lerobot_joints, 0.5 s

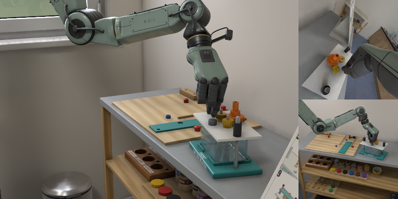R joints 41 26 78 -27 -86 55, 502 -470 141, 1 8 -100, -14 -99 -8, 0, tips 19 47 148, 23 62 150, 8 53 82, -13 50 73. Torso joints 828. Camera 2 -1412 477, 31 91 -28, 94 -33 -1
{"j1.pos": 41.0, "j2.pos": 26.1, "j3.pos": 78.0, "j4.pos": -27.0, "j5.pos": -85.5, "j6.pos": 54.8, "grip.pos": 0, "thumb_x.pos": 19.3, "thumb_y.pos": 47.0, "thumb_z.pos": 148.4, "index_x.pos": 22.9, "index_y.pos": 62.2, "index_z.pos": 150.3, "middle_x.pos": 8.2, "middle_y.pos": 52.5, "middle_z.pos": 82.2, "ring_x.pos": -13.5, "ring_y.pos": 49.7, "ring_z.pos": 72.7, "t1.pos": 828.0}

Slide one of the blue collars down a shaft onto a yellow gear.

{"j1.pos": 41.1, "j2.pos": 26.2, "j3.pos": 78.5, "j4.pos": -26.9, "j5.pos": -86.1, "j6.pos": 54.4, "grip.pos": 0, "thumb_x.pos": 19.3, "thumb_y.pos": 47.0, "thumb_z.pos": 147.4, "index_x.pos": 22.7, "index_y.pos": 61.8, "index_z.pos": 149.8, "middle_x.pos": 8.2, "middle_y.pos": 52.6, "middle_z.pos": 83.2, "ring_x.pos": -13.5, "ring_y.pos": 49.2, "ring_z.pos": 73.6, "t1.pos": 828.4}
